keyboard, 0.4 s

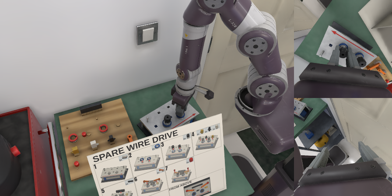R 680 696 860, -67 74 9, 23 9 97, 94. L 137 780 577, 1 100 0, -54 0 -84, 24. Base. Camera 884, 0 77 63, 100 0 0

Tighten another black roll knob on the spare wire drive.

L> e38 x24
